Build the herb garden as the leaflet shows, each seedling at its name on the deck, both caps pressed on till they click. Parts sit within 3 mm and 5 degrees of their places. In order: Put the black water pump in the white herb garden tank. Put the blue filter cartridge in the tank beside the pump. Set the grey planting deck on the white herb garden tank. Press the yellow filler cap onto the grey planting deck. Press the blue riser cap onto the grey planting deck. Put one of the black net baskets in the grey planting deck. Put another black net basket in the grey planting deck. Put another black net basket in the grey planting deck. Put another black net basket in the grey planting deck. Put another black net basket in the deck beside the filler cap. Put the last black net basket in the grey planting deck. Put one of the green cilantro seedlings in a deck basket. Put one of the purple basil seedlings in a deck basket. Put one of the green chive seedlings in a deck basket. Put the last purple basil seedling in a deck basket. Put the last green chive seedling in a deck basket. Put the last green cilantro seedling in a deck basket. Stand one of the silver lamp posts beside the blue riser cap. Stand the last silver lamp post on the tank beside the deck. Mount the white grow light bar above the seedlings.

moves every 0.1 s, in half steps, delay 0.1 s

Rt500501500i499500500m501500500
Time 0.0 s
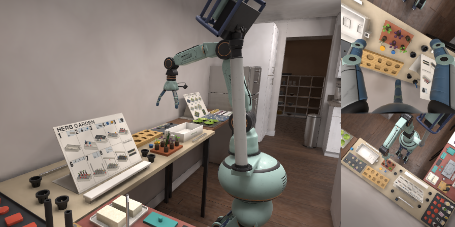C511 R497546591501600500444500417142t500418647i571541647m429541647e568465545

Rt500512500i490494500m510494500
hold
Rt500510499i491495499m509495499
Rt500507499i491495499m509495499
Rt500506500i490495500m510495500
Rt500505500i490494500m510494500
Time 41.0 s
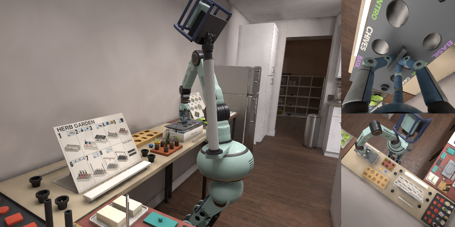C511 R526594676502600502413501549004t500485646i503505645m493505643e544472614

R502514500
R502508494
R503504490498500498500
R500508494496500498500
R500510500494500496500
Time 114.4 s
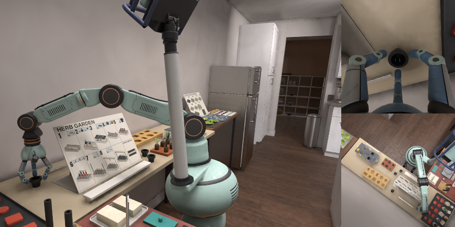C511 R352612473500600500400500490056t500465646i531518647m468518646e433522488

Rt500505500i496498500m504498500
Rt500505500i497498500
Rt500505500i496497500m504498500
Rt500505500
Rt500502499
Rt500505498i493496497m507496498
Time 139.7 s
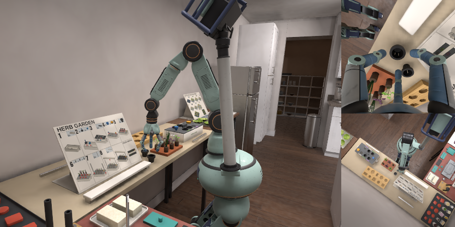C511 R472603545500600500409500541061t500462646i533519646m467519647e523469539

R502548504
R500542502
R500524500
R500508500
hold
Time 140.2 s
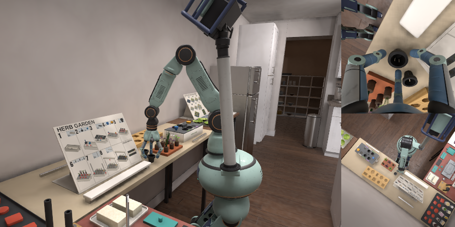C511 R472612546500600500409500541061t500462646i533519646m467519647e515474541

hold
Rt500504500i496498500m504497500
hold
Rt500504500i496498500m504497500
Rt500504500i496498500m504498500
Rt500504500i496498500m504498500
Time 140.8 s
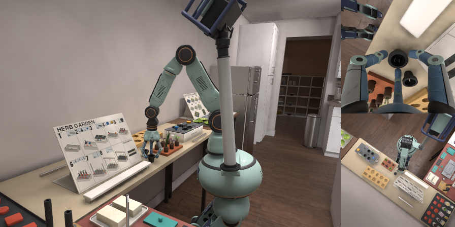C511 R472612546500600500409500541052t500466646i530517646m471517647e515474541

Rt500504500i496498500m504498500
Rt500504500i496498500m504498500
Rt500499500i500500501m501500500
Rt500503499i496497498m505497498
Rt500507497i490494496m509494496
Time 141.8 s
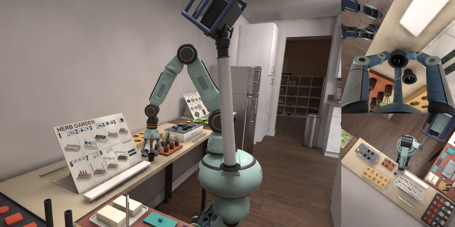C511 R472609546500600500409500541042t500471646i525515646m476514646e517473540

R504410546500502500500
R507406571
R509416591500502498500
R514430603500504498500
R517444612
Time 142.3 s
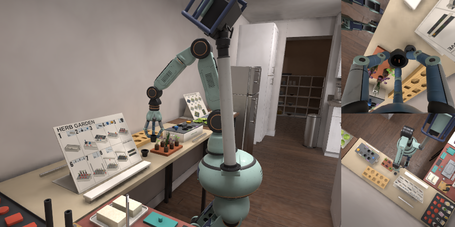C511 R474586563500600499410500543042t500471646i525515646m476514646e534465541

R521454616
R525466618502502498500
R527476622
R531482623502502500500
R534488625
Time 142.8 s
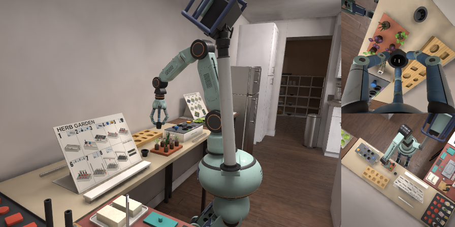C511 R481575595500600499410500544042t500471646i525515646m476514646e536466546

R537494621502502498500
R540498625
R541504621504502498500
R543508620
R547510618502502500500
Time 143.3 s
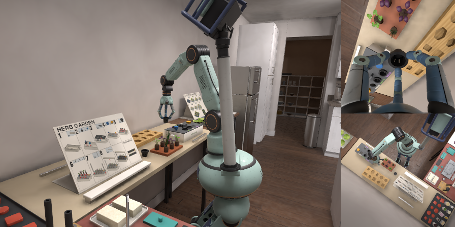C511 R491574628500600499411500546042t500471646i525515646m476514646e532470561

R551512620
R551514616502502498500
R553518614502502498500
R556520613502502500500
R557522613
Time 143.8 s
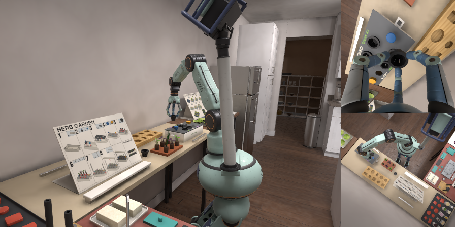C511 R505577660500600499412500547042t500471646i525515646m476514646e532481582

R560522611
R562524609502502498500
R562528603i490492496m510494496
R561532595
R547534570502502500500
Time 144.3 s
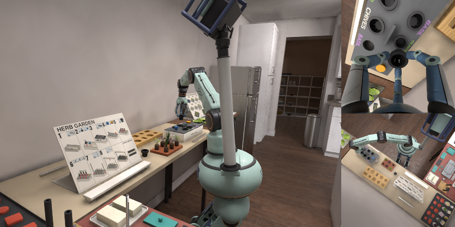C511 R522583689500600499413501548042t500471646i525514646m476514646e537500604

R531534544
R514522521
R504508506
R500502500502500500500
hold
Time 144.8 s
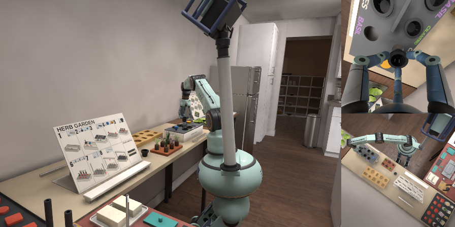C511 R528588697500600499413500549042t500471646i526514646m476514646e541512613

R500500500
hold
hold
R500524502
R500548502498500498500
R500558500
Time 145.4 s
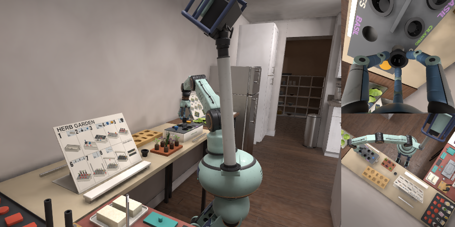C511 R528592697500600500413500549042t500471646i526514646m476514646e541512613

R498550500
R500532500
R500510500
hold
hold
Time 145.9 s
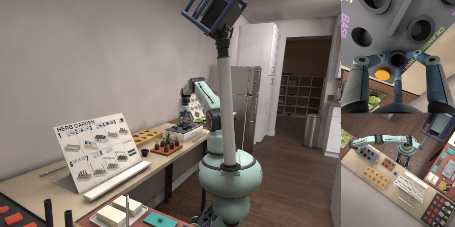C511 R528600698501600499413501549042t500470646i526514646m476514646e540516615

R500500500t500507498i492494497m507495498
Rt500502499i497498499m502498499
Rt500499500i501501500m499501500
Rt500497500i503502500m497502500
Rt500495500i504502500m496503500
Rt500495500i505503500m494503500
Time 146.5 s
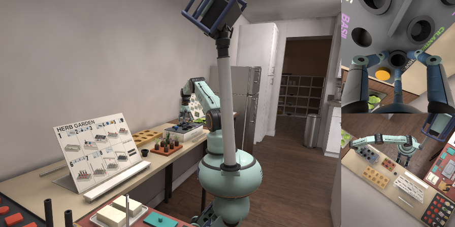C511 R528600698501600499413501549047t500468646i528515646m474515646e540516615

Ri503502500
hold
hold
hold
R500488500t500499500i502501500m498501500
R498474496
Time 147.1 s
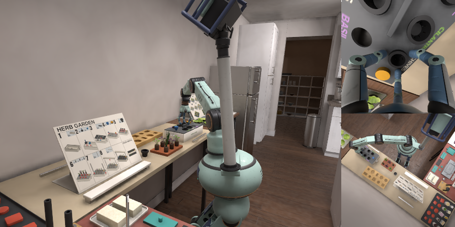C511 R528600698501600499413501549057t500463646i531518646m469518646e540516615

R488454475500502500500t500499500
R474440448500504500500
R458442417500504500500
R450458396498506500500
R443470387498506500500
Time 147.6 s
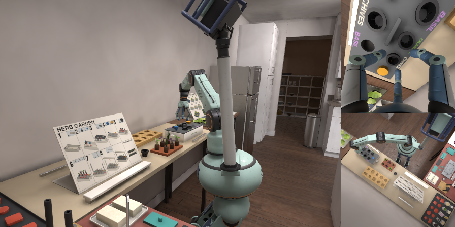C511 R523588687501600500414501551060t500462646i533518646m467519646e538501605

R441476385498504500500
R439482383498504500500
R439488385498506500500
R439492387498506500500
R437494385498506502500
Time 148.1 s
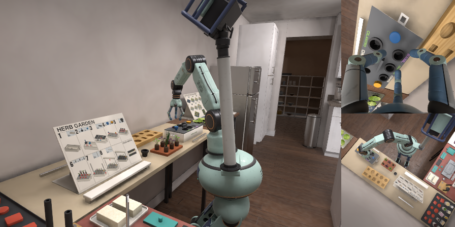C511 R507582656501600500417501555060t500462646i533519646m467519646e532481582

R437498385498504502500
R437500385498504500500
R437502387498506500500
R437506385
R439508385498504502500
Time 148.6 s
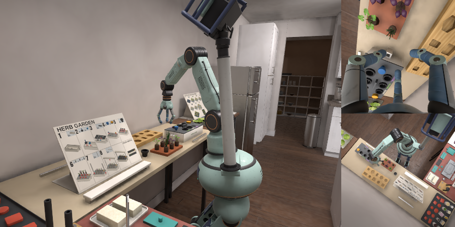C511 R489582624501600500420500560060t500462646i533519646m467519646e529472563

R437510383498506502500
R437514383498506500500
R439520383498504500500
R443526385498504502500
R445532385498506502500
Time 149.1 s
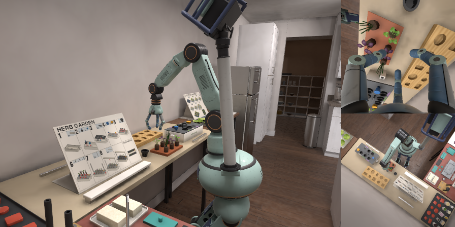C511 R473585592501600500422500563060t500462646i533519646m467519646e527469551

R448546394498506502500
R457558408498504502500
R473562438498504502500
R485556467
R493534487
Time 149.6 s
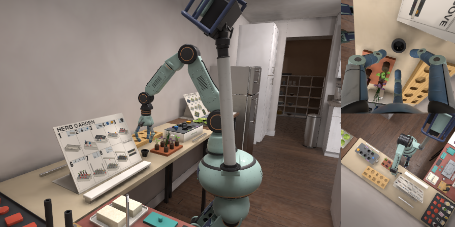C511 R461598567500600500425500567060t500462646i533519646m467519646e518473546

R498512496
R500502500500500500500
hold
hold
hold
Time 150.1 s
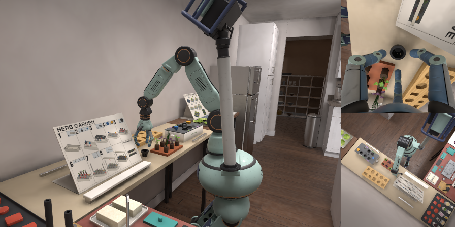C511 R461602565500600500426500567060t500462646i533519646m467519646e515475547

R502520502
R502540504
R500546504
R500540502
R502526500
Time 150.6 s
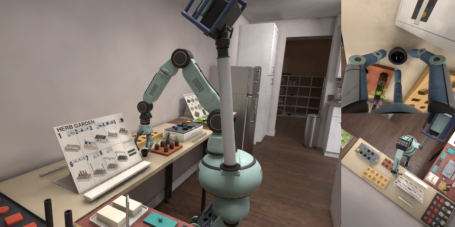C511 R461610566500600500426500567060t500462646i533519646m467519646e511478549

hold
hold
hold
Rt500504500i496498500m504498500
hold
Rt500504500
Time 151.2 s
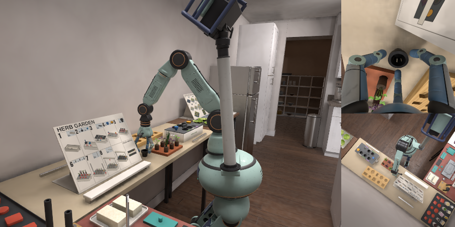C511 R461612566500600500426500567059t500463646i532518646m468518646e509479549

Rt500504500i496498500m503498500
Rt500504500m503498500
Rt500504500i496498500m503498500
Rt500504500i496498500m503499500
Rt500504500m503499500
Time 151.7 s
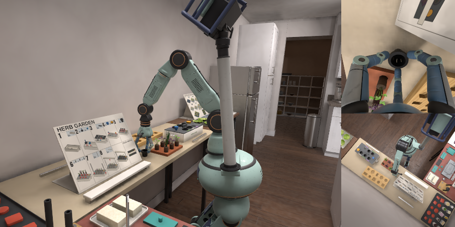C511 R461612566500600500426500567046t500470646i527515646m473515646e509479549

Rt500501500m502499500
Rt500505498i493496498m507496498
Rt500508497i488493496m511493496
Rt500509496i488493495m512493495
R500496500t500508497
R500488500
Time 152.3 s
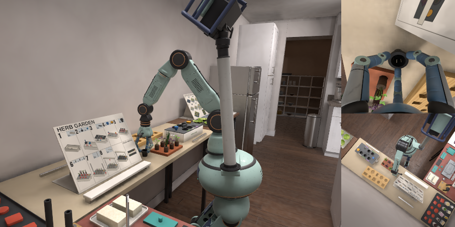C511 R461612566500600500426500567042t500472646i525514646m474514646e509479549

R502466500m511494496
R504434504500498500500
R513408513
R528394526500496500500
R547394546500496500500
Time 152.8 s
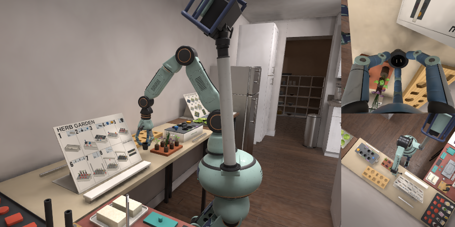C511 R462599567500600500425500566042t500472646i525514646m474514646e518473547

R561410565500496498500
R570434580500496498500
R577452590500494498500
R579468596
R579480600500496498500
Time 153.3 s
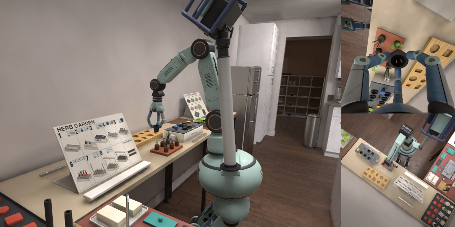C511 R479577585499600500422499563042t500472646i525514646m474514646e537465544

R580490606502494498500
R578496606
R576500606502496498500
R574502608502496498500
R574506610502496498500
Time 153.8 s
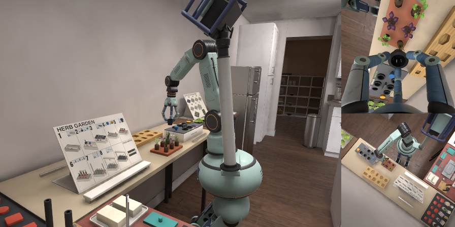C511 R500574613499600499419499559042t500472646i525514646m474514646e539465550

R574508612502494498500
R574510610
R572510610502496498500
R570510610502494498500
R570514610
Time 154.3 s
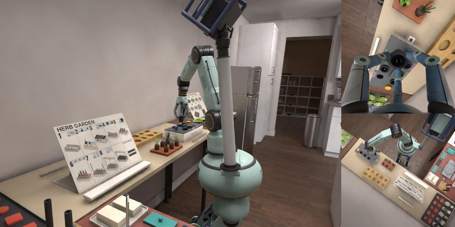C511 R520575643499600499417500556042t500472646i525514646m474514646e539471569

R568516612502496498500
R570520612502494498500
R566524607
R564532603502496500500
R554540582502494500500
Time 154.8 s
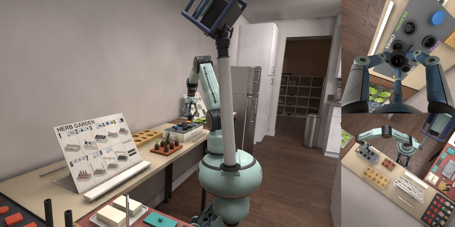C511 R538579672500600499415500552042t500472646i525514646m474514646e544485592

R536546555
R518538529502498498500
R507520511
hold
R500502500502500500500
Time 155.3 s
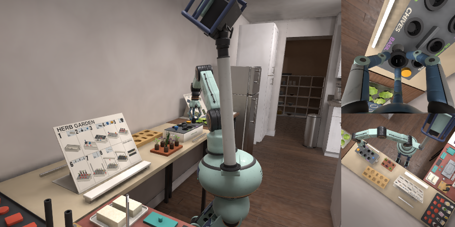C511 R546588686500600499413500549042t500472646i525514646m474514646e548496604

hold
R500500500
hold
hold
R500526498
R500550496498500502500
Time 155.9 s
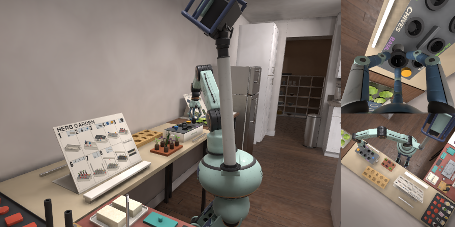C511 R546588686500600500413500549042t500472646i525514646m474514646e548496604

R500558498
R502550500
R500530500i488494495m512495496
R500510500
hold
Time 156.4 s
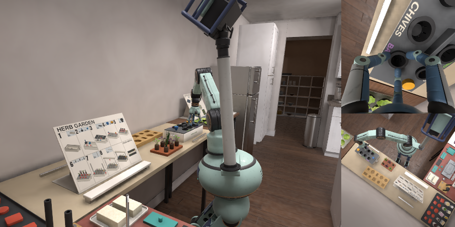C511 R546600685499600499413500549042t500472646i525514646m474514646e548500607

hold
Rt500506498i491496496m509496497
Rt500502499i497498499m503499499
Rt500499500i501500500m499500500
Rt500497500i502501500m497501500
Rt500495500i504502500m496502500
Rt500493500i505503500m494503500
Rt500493501m494504501
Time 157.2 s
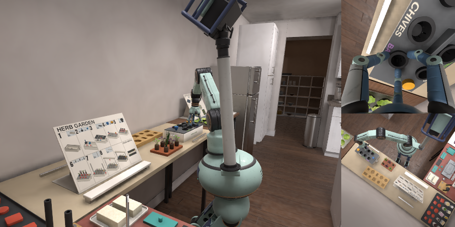C511 R547600685499600499413500549048t500469646i528515646m472516646e548500607

Rt500494501m495504501
Rt500495501i500501500m496503501
hold
Rt500501500
Rt500503500
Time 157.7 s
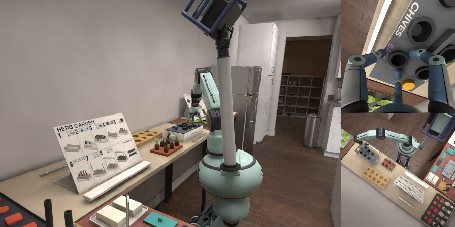C511 R547600685499600499413500549061t500460647i531518646m467519646e548500607

hold
R500500500t500497500i504502501m494504501
R500490500m493504501
R496476496
R484458477500494500500i502501500m500500499
R466446449500488500500m503498500
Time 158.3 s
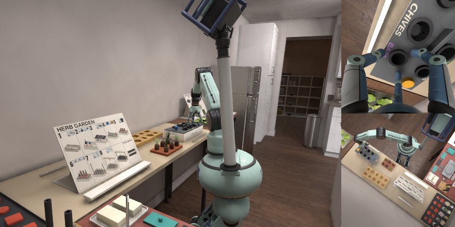C511 R546598685499600499413500549068t500459647i535520647m461523647e548499606

R446450424500484500500m503498500
R435464407500482500500
R429474400500482500500
R430480396498484500500
R428482394498484500500
